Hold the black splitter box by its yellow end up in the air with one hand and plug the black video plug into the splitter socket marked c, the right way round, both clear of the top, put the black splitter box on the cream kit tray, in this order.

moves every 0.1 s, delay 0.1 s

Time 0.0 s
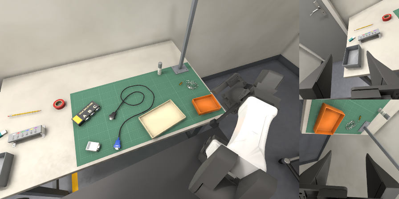C556 R578631342502563578425449543075 L372628249446533578581543538075

hold
R498500500 L500501502497503502500
R496500501501501498500 L500502506494508504500
R490502501 L499503510489513508500
R483504501500501497500 L497503513485518512500
R475509502498501498500 L495504514482519515500
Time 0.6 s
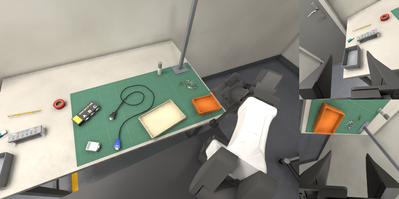C556 R576630343502562578424450542075 L372629251450533580583545534075

R470512503496502498497 L495506515481520517500
R467513504495503498500 L496509516482521517500
R467513504495505498497 L496510517482521518500
R468515504494506497500 L495511517483521519500
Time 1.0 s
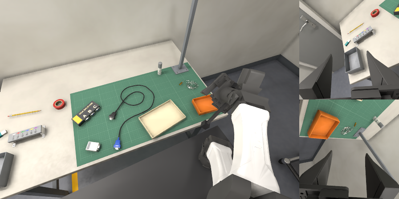C556 R565632343498563578421452537072 L371629256461538584580559511075

R468516504494508497500 L496511517483522520500
R468516505494508496500 L495511517484522521500
R468514507495509496500 L494512517484522522500
R468512509496509496500 L495513518485522522500
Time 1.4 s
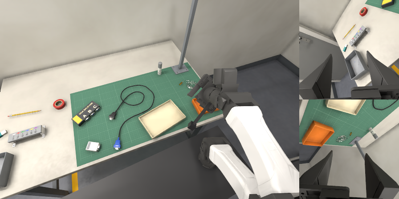C556 R551635343497568573418457537070 L371631262473544586571570486075

R468508512497509496497 L495514519486523522500
R466503515500508497500 L494515519487523522500
R464497518502507498500 L493515520487523522500
R462496518503507499500 L493516520488523523500
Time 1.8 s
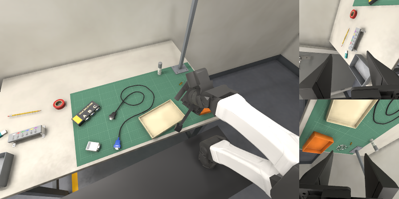C556 R539642342501575566415466540067 L371634268484550585553577465075

R460498516503506499497 L494516521489523523500
R459501514502505499500 L494516521490523523500
R458502513502504499500 L494517522491523523500
R458503511501504499500 L493517523491524523500
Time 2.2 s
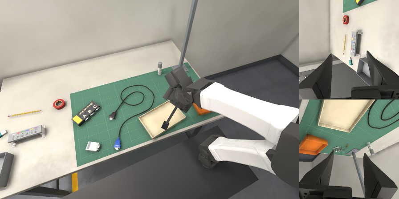C556 R528645344504577564414470541064 L372638275495555583529581448075

R457505510500503499500 L493517524492524523500
R457506508499503499500 L493518524493524523500
R458509507498503498497 L494518524493524523500
R459511505497502497500 L495518525494524523500
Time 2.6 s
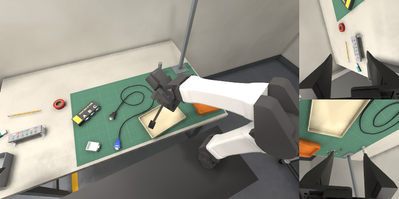C556 R515648346505578562413474541064 L372641283503560580502580440075

R460512504497502496500 L495518527495524523500
R460513502497501496500 L495518529496525523500
R459513501496501496500 L496519530496525522500
R459514500495501497500 L497520531496525522500
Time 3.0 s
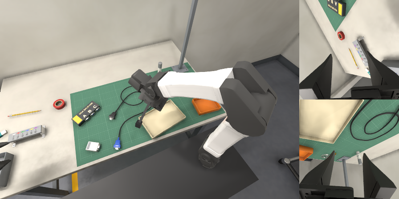C556 R502652347507580559412478541061 L373646290511565576474575439075

R459515500495501497496 L498520531497525522500
R459517500495500497500 L500520532498525522500
R460518499494500496500 L501521532498525522500
R459519498494499496500 L503521534499525522500
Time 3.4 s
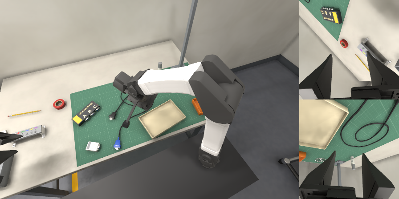C556 R489656348508583556411482541057 L375650300518569570449568447075

R459519498494499496500 L505520535499526521500
R460519497494499496500 L506520535500526521500
R461520496493499496497 L507520536500526521500
R461520496493500496500 L508521536501526521500
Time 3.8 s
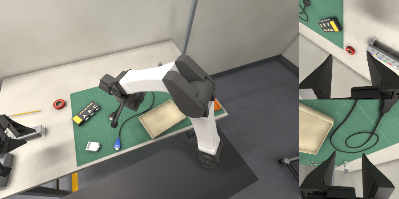C556 R476660349510584553409486539057 L379655309523573565427557462075

R462521496493500495497 L510522537501526520500
R462522496493499495500 L512522538502526520500
R463522495493499494500 L514522538502526520500
R467524494492499494500 L516521538503526520500
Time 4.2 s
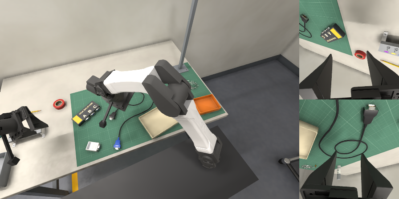C556 R463665350510586550408488538053 L384661320527576559412545483075

R471524494493499494500 L518520539503526520500
R480527495493499493500 L520520540504526519500
R489529496 L522520540504526519500
R498532497494500493500 L525522539504526519500
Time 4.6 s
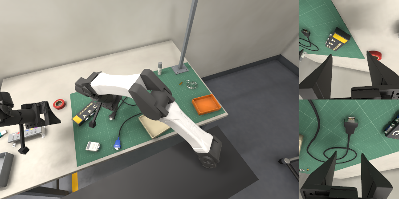C556 R451670351511587547407491537053 L392665330529579554405531506075

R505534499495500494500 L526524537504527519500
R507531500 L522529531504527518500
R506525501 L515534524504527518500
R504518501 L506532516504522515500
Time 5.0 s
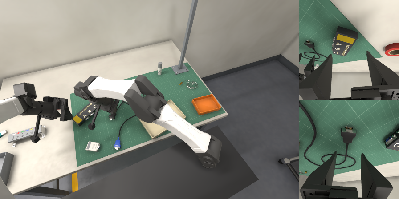C556 R450677351515588545407497537053 L402671340531582549407516531075

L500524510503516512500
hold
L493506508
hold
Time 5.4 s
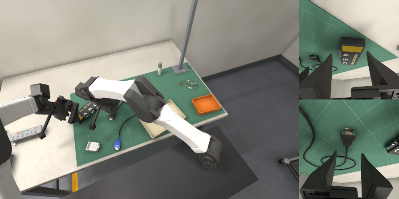C556 R450678352515588544407496537053 L405678342531584544412507548075

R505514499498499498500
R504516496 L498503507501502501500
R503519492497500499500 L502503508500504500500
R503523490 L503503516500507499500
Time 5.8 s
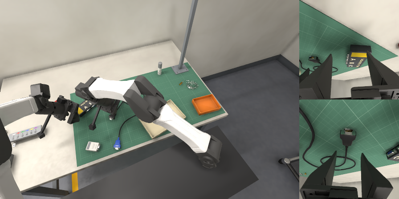C556 R450679352514588545407496537053 L404678343530584545413505549075

R503528490497501499500 L503503526500510500500
R505531494497501499500 L503504534501513501500
R506532499497500499500 L505504538501515501500
R507532502 L506504532501515501500
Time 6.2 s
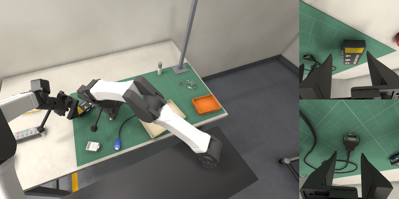C556 R451682350515589543407498537053 L403677351531583546416502554075

R507530501 L507506521499513500500
R506526501 L507508508497510499500
R505520501
R504516500498499498500
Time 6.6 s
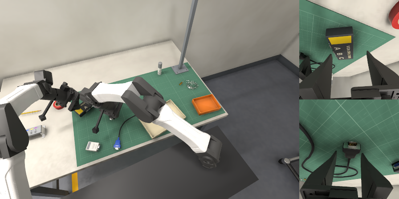C556 R451687350515589543407498537053 L403675361533582547421497562075

hold
L506509496
hold
hold
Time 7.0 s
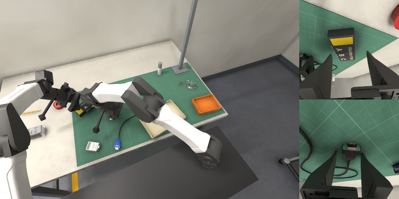C556 R451688351515589543407498537053 L403676360535583543423498564075

L504505500500501500500
L503500500501500501500
L504503499502499502500
L507510496501499502500
L509517495500499502500
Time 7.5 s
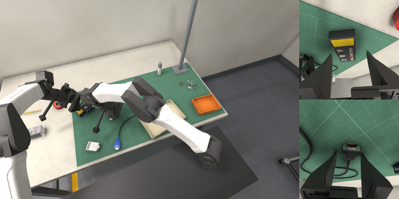C556 R451688351515589543407498537053 L403677360535583543423499564075

L508520498500499502500
L506521506
L503525510502499502500
L502528509
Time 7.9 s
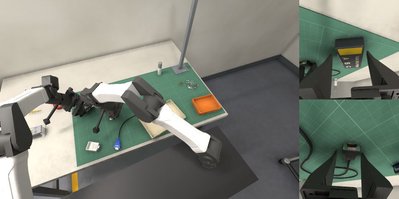C556 R451688351515589543407498537053 L406682358534584542424499564075

L501531505
L501526502
hold
hold
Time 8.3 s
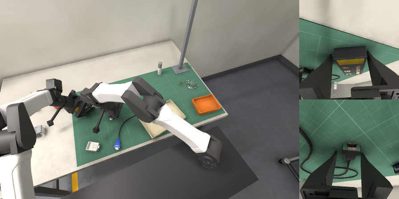C556 R451688351515589543407498537053 L407689358534585541423500564075

hold
R504512498498499498460
R504512499498500498460 L500506506501499501500
R505512499498499498460 L500506507502499501500
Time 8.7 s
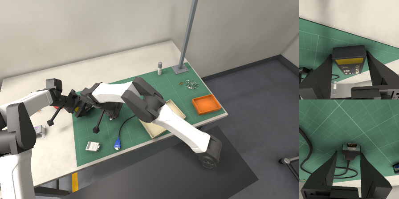C556 R451688351515589543407497537040 L406689359534584542423499564075

R505512499498499498471
L501506507
hold
hold
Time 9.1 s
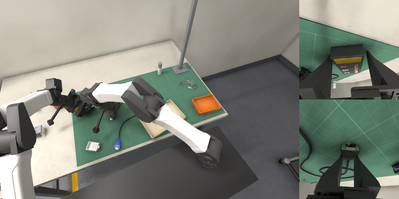C556 R451688351515589543407497537023 L406688360534584543423498564075

L501507503
L501507503500499501460
L500507503500499501460
L500507503500499501460
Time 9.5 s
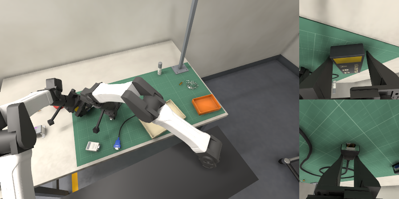C556 R451688351515589543407497537023 L407688360534584543423498564062

L500507503500499501490
L500507503500499501490
L500507503500499501490
R505504499498500498500
R504490499499500499500
R503475501499499501500 L501497503
R504461502500499502500 L502479504502500500500
R506450507502497507500 L504461504502498498500
R509444514505494513500 L506444503499494493500
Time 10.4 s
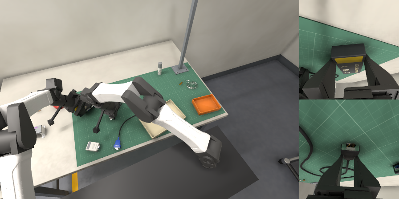C556 R452687351515589542407498537023 L407688360534584544423498564060

R511444520508491519500 L512435500496490488500
R509450526510488523500 L518434501494487484500
R506457529511487525500 L525438501493485481500
R501461530512485526500 L531446497490484478500
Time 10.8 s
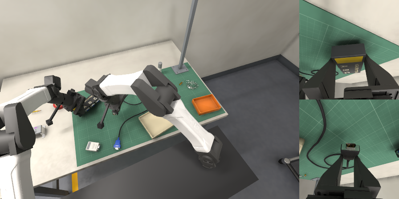C556 R459674353506589546406489533023 L408682358535585539419506559060

R498461529513484527500 L535454493487483477500
R496459527514484527500 L536456490485482476500
R495456525514484527500 L538456491484482476500
R495454524515484527500 L539456491483483476500
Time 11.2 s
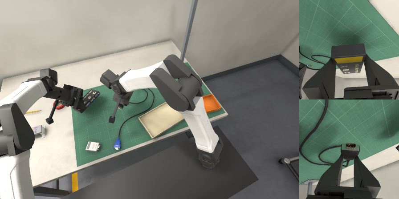C556 R465667360485584551407470522023 L414673356543583536414525544060

R495454522514484526500 L539456491483483475500
R495455521514485525500 L539459490482483475500
R494457519514485524500 L539463488480483475500
R493458517514485524500 L539465487479483475500
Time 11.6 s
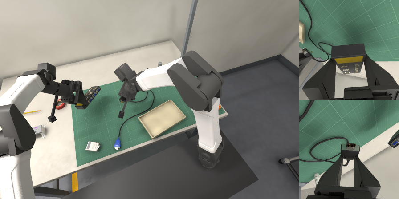C556 R468659365464575556414451510023 L421663354552579533415545526060

R493459515514485523500 L538460490479484475500
R494459514514485523500 L538455492481484475500
R494461513514486522500 L537453492481485475500
R494465512513486521500 L537455490480485475500
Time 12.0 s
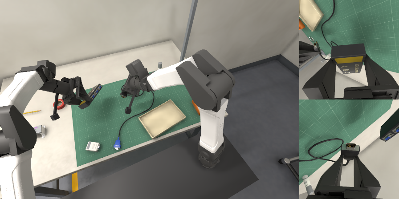C556 R469654369446563556423436497023 L429654351561574528422562504060

R494469510512487521500 L537455489479485475500
R493472509511487520500 L537454490479485475500
R493473508510488520500 L537452492480486476500
R494476507509488519500 L537451492481486476500
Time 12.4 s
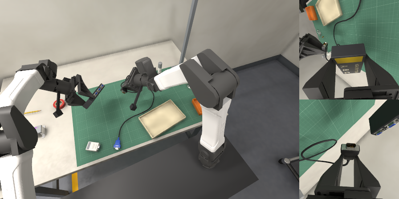C556 R470649372434551555433427488023 L436649349569569524433572483060

R494480506508488518500 L536449493481487476500
R496484504507489517500 L536445494482487476500
R496484503507489517500 L534443497484487476500
R495481504507490517500 L533443497484487476500
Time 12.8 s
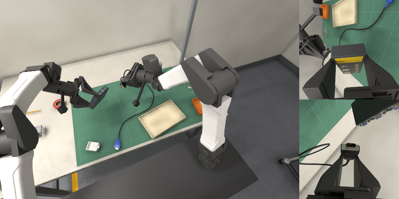C556 R469643376421534552448418475023 L445643346577560519451576457060

R494478505508490517500 L532445497484488477500
R494477506508491517500 L532447498483489477500
R494476506508491516500 L531449498483489477500
R494476506508492515500 L530450498482489477500
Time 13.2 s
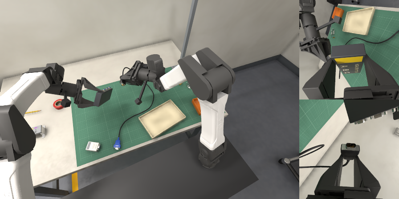C556 R469640377414522547461414468023 L452635344584551518469572437060

R495478504507492514500 L530450497482490477500
R497482500506493512500 L530448498482490477500
R498484495506494510500 L529447498483491477500
R498484489506496508500 L528448497482492478500
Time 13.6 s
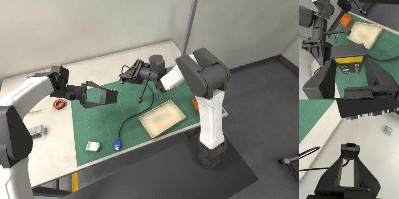C556 R468638378410512542471411464023 L460630342589542517487559420060

R499484484506498507500 L524450498484493479500
R500485479506499506500 L520454499488495482500
R501484481 L514459499492497485500
R499479486
